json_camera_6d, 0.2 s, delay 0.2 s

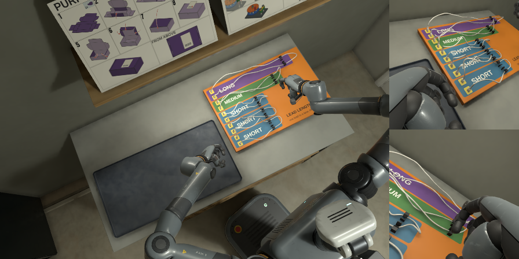R 428 -175 1431, 2 33 94, -38 -87 31, 17, tips 18 23 108, 26 70 109, 6 44 75, -13 40 67. L 129 129 1358, 73 37 57, 10 77 -63, 10, tips 17 -28 108, 26 -65 109, 6 -44 75, -13 -40 66. Base. Camera 1508, -5 -29 -96
{"right": {"position": [0.428, -0.175, 1.431], "rotation": [-0.926, 0.362, -0.109, -0.378, -0.872, 0.311], "gripper": 0.017, "thumb": [0.018, 0.023, 0.108], "index": [0.026, 0.070, 0.109], "middle": [0.006, 0.044, 0.075], "ring": [-0.013, 0.040, 0.067]}, "left": {"position": [0.129, 0.129, 1.358], "rotation": [0.670, -0.524, -0.525, 0.105, 0.767, -0.633], "gripper": 0.010, "thumb": [0.017, -0.028, 0.108], "index": [0.026, -0.065, 0.109], "middle": [0.006, -0.044, 0.075], "ring": [-0.013, -0.040, 0.066]}, "base": [0.000, 0.000, 0.000]}

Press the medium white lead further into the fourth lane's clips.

{"right": {"position": [0.473, -0.174, 1.375], "rotation": [-0.814, 0.518, -0.263, -0.579, -0.765, 0.282], "gripper": 0.017, "thumb": [0.018, 0.023, 0.108], "index": [0.026, 0.069, 0.109], "middle": [0.006, 0.044, 0.075], "ring": [-0.013, 0.040, 0.066]}, "left": {"position": [0.128, 0.129, 1.358], "rotation": [0.671, -0.524, -0.525, 0.105, 0.767, -0.632], "gripper": 0.010, "thumb": [0.017, -0.028, 0.108], "index": [0.025, -0.065, 0.109], "middle": [0.006, -0.044, 0.075], "ring": [-0.013, -0.040, 0.066]}, "base": [0.000, 0.000, 0.000]}
